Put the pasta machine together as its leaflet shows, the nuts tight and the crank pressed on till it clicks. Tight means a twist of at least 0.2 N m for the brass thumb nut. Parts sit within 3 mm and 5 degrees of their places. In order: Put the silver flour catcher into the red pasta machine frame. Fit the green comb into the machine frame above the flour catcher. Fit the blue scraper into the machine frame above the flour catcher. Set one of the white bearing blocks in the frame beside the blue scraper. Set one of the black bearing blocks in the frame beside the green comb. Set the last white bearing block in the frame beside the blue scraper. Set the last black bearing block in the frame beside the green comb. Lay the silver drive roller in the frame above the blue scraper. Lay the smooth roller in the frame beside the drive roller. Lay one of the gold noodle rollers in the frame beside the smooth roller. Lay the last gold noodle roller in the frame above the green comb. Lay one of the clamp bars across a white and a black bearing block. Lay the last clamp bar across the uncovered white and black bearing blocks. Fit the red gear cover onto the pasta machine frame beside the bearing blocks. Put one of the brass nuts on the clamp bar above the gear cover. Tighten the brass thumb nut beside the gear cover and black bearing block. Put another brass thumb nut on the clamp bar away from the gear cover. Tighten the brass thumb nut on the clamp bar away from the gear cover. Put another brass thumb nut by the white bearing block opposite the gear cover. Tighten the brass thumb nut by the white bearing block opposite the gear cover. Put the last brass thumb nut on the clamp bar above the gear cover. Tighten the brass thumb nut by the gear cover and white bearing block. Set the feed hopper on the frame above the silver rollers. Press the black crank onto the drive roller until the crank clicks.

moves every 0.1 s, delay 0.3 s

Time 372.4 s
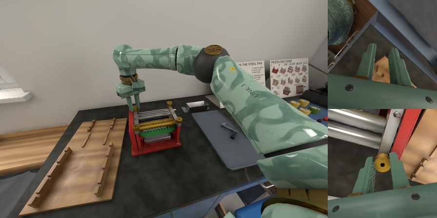C534 R468575358501600499415500447024e533518328 L389576254500600500430500571021e374533185 E471534

R499499502501555501500e501499500
R499499502501550500500
R499499502501541500500
R499499502501524500500
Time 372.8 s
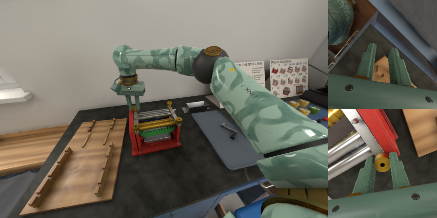C534 R467576358501600499404501527024e533518328 L389576254500600500430500571021e374533185 E471534

hold
R500499502501501500500
hold
R500500500500500500500
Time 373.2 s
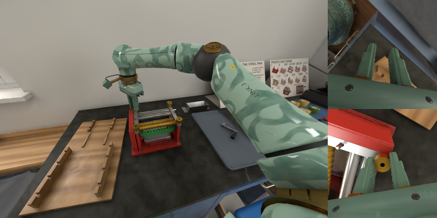C534 R467575358501600499428501569024e532516327 L389576254500600500430500571021e374533185 E471534

hold
hold
hold
R500500500500500500500
hold
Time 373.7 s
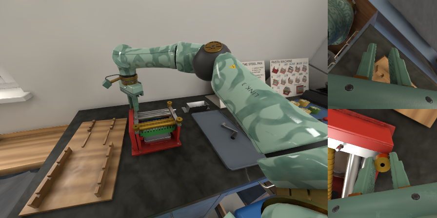C534 R468575358501600499429501570024e532516327 L389576254500600500430500571021e374533185 E471534

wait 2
R500500500500497500515
R500499501501483500511
R500499502501468500500
R500499501500456500500
R501499500500449500500
R501500499500446500500
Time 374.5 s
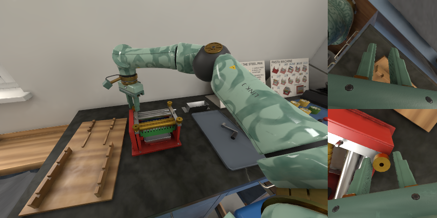C534 R467575358501600500414501551035e533518328 L389576254500600500430500571021e374533185 E471534

R500500499500445500500
R500500499500445500500
R500500500500445500500
R501500500501446500500
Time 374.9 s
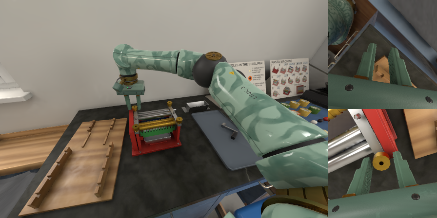C534 R467575358500600499402500478035e534523330 L389576254500600500430500571021e374533185 E471534

R501500499501446500500
R500500499500445500500
R500500500500445499500
R500500499500445499500
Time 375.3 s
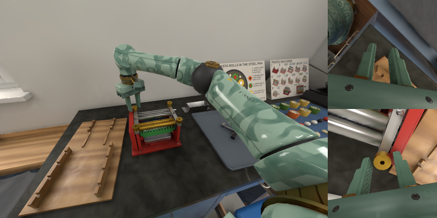C534 R468575358500600500448500415035e534529332 L389576254500600500430500571021e374533185 E471534

R500500499501445500500
R500500499500445500500
R501500500500445500500
R500500499500445500500
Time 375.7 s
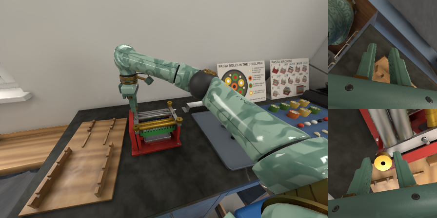C534 R467575358500600499525499403035e533535332 L389576254500600500430500571021e374533185 E471534

R500500499501445500500
R501499499501445500500
R501499500500446500500e497508499
R500500500500446500500e498504499
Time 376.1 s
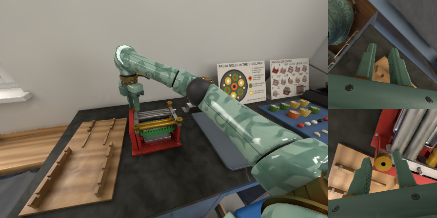C534 R467575358500600499587499451035e531540332 L389576254500600500430500571021e374533185 E471534

R500500500500445500500e499503499
R500499499500445500500e499500500
R501500499500446500500e501499501
R501500500500452500500
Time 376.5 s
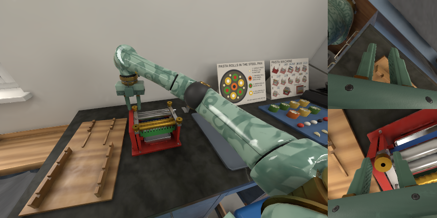C534 R467575359500600499596500528035e530543332 L389576254500600500430500571021e374533185 E471534

R501499500500463501479e501498501
R500499499500492501500
R500499500501522500500
R500499500500542500500
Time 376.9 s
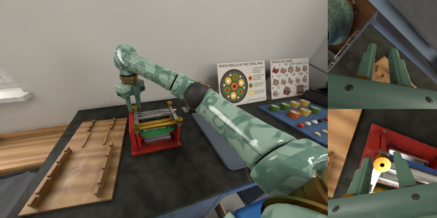C535 R467575358500600499557501582025e530543332 L389576254500600500430500571021e374533185 E471534

R500499500500551500500
R500499500500555500500
R500499500500555500500
R500499500500555500500
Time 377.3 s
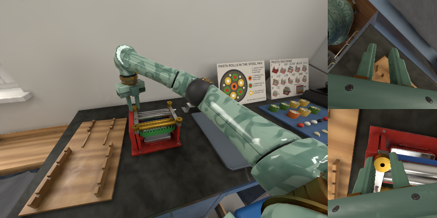C534 R467575358500600499589500546024e532538332 L389576254500600500430500571021e374533185 E471534

R499499500500555500500
R499499500500555500500
R499499500500555500500
R499499500500555500500
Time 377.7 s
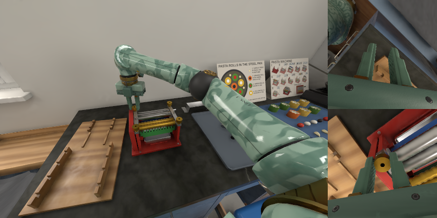C534 R468575358500600499594499467024e533533332 L389576254500600500430500571021e374533185 E471534

R499499500500554500500
R498499500500554501500
R498499500500555501500
R498499501500556501500e499483495
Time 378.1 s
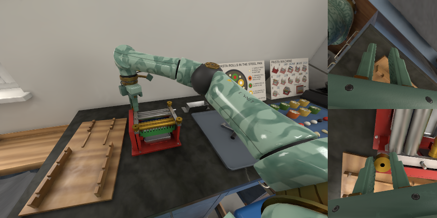C534 R468575358501600500543499410024e534527331 L389576254500600500430500571021e374533185 E471534

R498498501500555501500
R498498501500554501500
R498498501500555501500
R498498501500555501500
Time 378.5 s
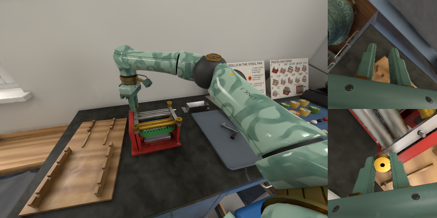C534 R468576358501600499465500407024e534521330 L389576254500600500430500571021e374533185 E471534

R498498502500555501500e499496498
R498498502500555501500e498500500
R498498502500555501500e501501500
R499498502500555501500e500501501
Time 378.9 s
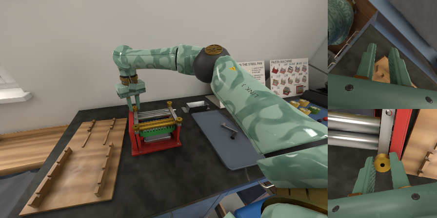C534 R468576358501600499408500460024e533518328 L389576254500600500430500571021e374533185 E471534

R499498502500554501500e500501501
R499498502500548500500e500502500
R499498502501540500500
R500500500500495500500e500500500
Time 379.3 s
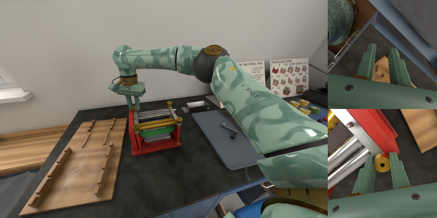C534 R468576358501600499411501545024e533518328 L389576254500600500430500571021e374533185 E471534

hold
hold
hold
hold
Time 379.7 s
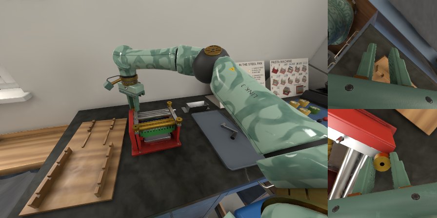C534 R468576358501600499413501549024e533519328 L389576254500600500430500571021e374533185 E471534

R500500500500500500515
R500500500500500500511
hold
hold
R500498499
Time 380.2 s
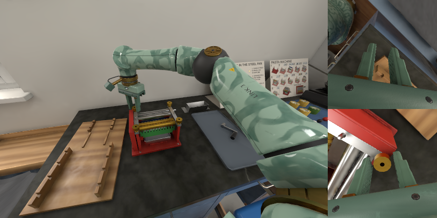C534 R468576358501600499413501549035e533519328 L389576254500600500430500571021e374533185 E471534

R501490499
R503482500500500500540
R514479506501503498540
R528481514502507496533
R541489522502511495500
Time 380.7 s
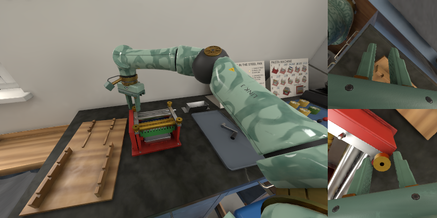C535 R468574358501600499412501548035e533517328 L389576254500600500430500571021e374533185 E471534

R549496527503513494500
R552500527503513493500
R552500527503513493500
R552501527504513493500e524505505
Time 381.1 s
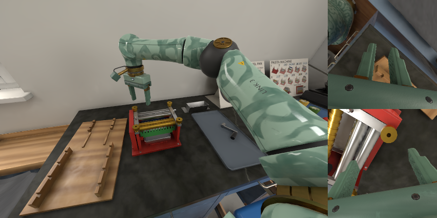C534 R483568367508600501420505560079e541514329 L389576254500600500430500571021e374533185 E471534

R551504527504513493500
R551508527504512494500
R549511526505512494500
R548516525505512494500
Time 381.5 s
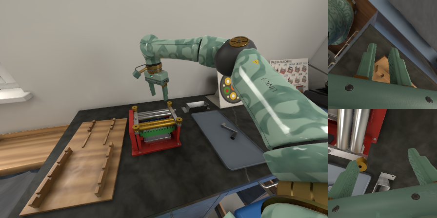C534 R502568377516599504432508573079e552515330 L389576254500600500430500571021e374533185 E471534

R548520525505512494500
R547522525506511494500
R547522525506511494500
R546522524506511495500
